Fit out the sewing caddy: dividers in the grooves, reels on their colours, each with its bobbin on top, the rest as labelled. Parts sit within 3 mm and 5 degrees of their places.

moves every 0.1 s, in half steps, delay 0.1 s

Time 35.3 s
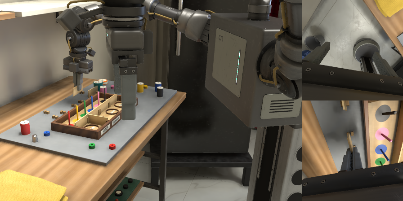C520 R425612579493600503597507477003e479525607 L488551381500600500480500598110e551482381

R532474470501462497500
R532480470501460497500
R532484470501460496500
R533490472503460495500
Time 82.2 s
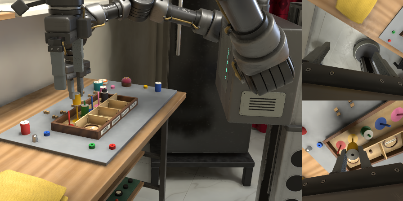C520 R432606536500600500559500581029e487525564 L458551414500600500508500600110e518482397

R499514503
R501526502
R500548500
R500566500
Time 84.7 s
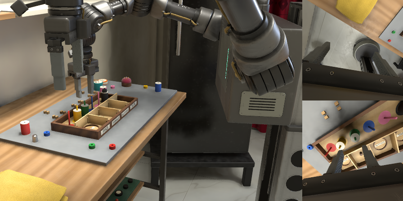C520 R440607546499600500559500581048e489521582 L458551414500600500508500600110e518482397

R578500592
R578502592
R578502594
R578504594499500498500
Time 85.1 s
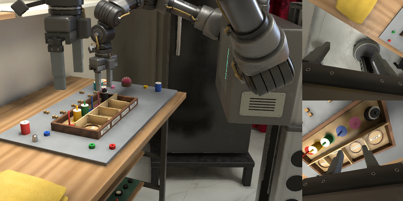C520 R457607568499600500559501581048e500518613 L458551414500600500508500600110e518482397

R578506594e566498600
R578508594
R578508592
R578508592
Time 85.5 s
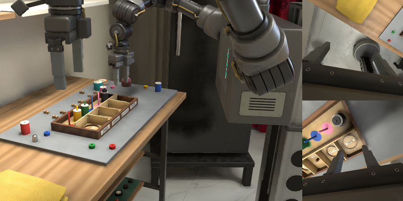C520 R473608587499600500559501581048e513519633 L458551414500600500508500600110e518482397

R578510592
R578512592e589518576
R578512592
R578512592
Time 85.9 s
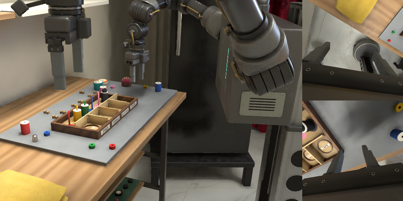C520 R487610603500600500559501581048e527522645 L458551414500600500508500600110e518482397

R577516590
R574518587
R564522576
R546522556
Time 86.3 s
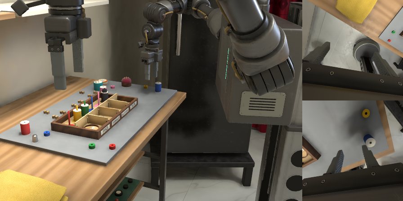C520 R504613624500600499559501581048e553533661 L458551414500600500508500600110e518482397

R529518535
hold
hold
hold
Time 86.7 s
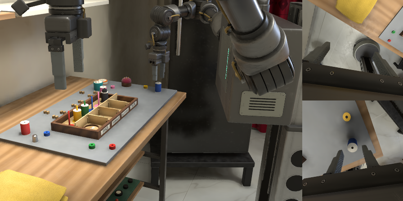C520 R509617630500600499559501581048e558537663 L458550414500600500508500600110e518482397

hold
R500520500
R500538500
R500546500e491508499
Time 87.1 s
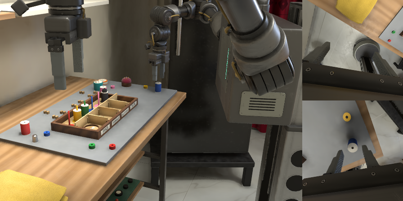C520 R509619630500600500559500581048e557538662 L458550414500600500508500600110e518482397

R500538500
R500522500
hold
R500500500
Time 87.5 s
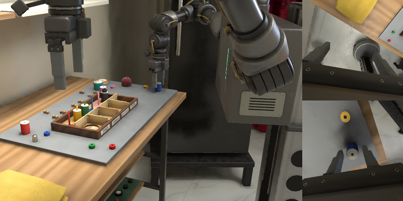C520 R509625630500600500559500581048e556538662 L458551414500600500508500600110e518482397

R500500500500500500460
R500500500500500500460
R500500500500500500460
R500500500500500500460
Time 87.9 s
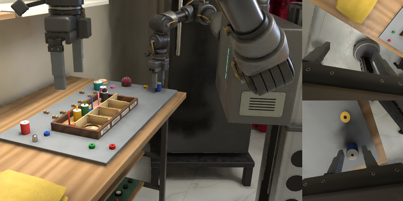C520 R509626630500600500559500581038e556538662 L458551414500600500508500600110e518482397

R500500500500500500469
hold
R499496498
R496484495
R489470487
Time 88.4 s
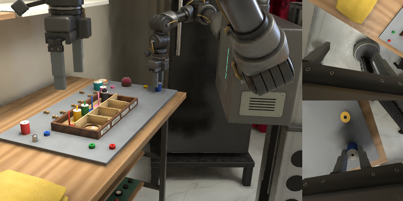C520 R509624630500600500559500581027e556538662 L458551414500600500508500600110e518482397

R468460469
R446460446
R430464431
R424470424e404450448
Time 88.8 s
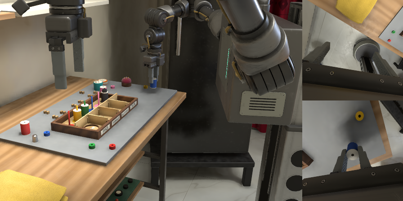C520 R499617620500600500559500581027e544531657 L458550414500600500508500600110e518482397

R421472421
R421474421
R421476421
R418478420
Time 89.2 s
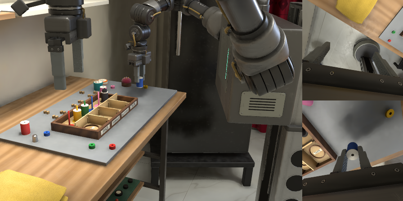C520 R483611604500600500559500581027e524523644 L458550414500600500508500600110e518482397

R418480420
R420482419e426478417
R420484419
R420484419
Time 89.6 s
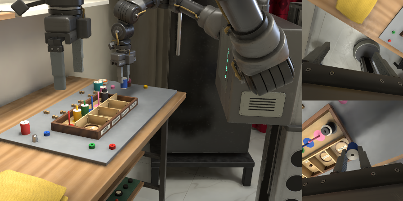C520 R467608588501600500559500581027e509518627 L458551414500600500508500600110e518482397

R418486420
R419488422
R421492423
R426496426
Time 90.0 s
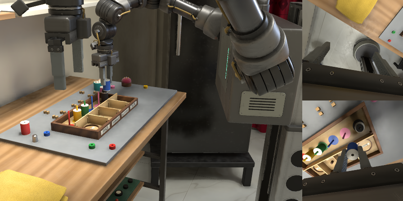C520 R452605573501600500559500581027e499518613 L458551414500600500508500600110e518482397

R442504441
R459510459
R479510482
hold
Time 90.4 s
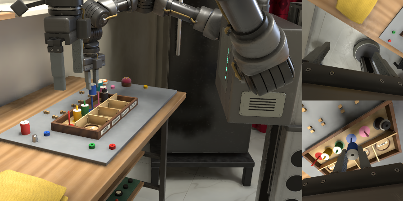C520 R441607562500600500559500581027e491521595 L458551414500600500508500600110e519482397

hold
hold
hold
R500500500
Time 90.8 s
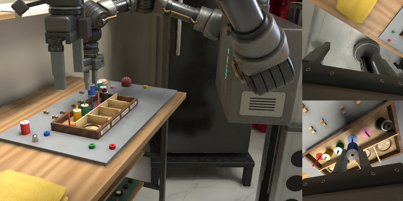C520 R441607562500600500559500581027e491521595 L458551414500600500508500600110e518482397

R500504500
R500512500
R500524500
R500548500
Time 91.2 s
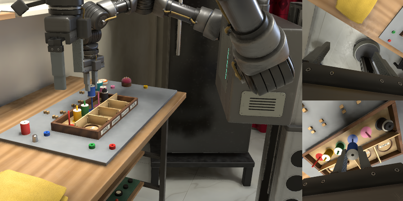C520 R441608562500600500559500581027e491522595 L458551414500600500508500600110e518482397

R500568500
R501570502e489538499
R501558502
R500532500
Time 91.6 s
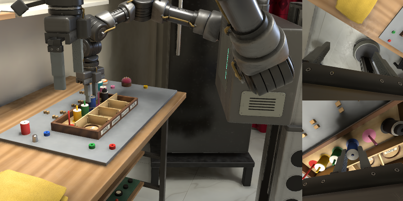C520 R441622562500600500559500581027e489530595 L458551414500600500508500600110e518482397

hold
R500502500
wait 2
R500502500500500500510
hold
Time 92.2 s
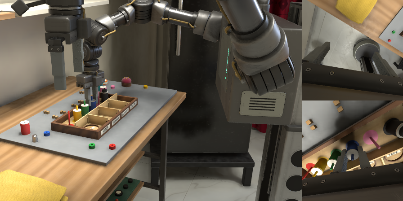C520 R441624562500600500559500581027e488531595 L458551414500600500508500600110e518482397

hold
hold
R500484500
R500462500
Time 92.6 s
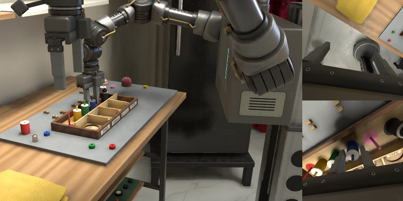C520 R441624562500600500559500581037e488531595 L458551414500600500508500600110e518482397

R500440500
R502430499
R503440516500500500509
R504462543
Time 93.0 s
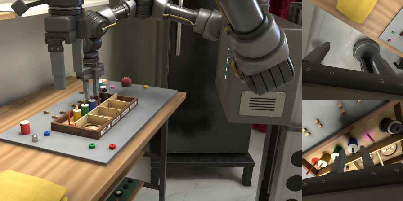C520 R441614562500600500559500581037e490525595 L458551414500600500508500600110e518482397

R507486578500502500500
R509502602500506500500
R512512616500506500500
R513516620500504500500e532504569
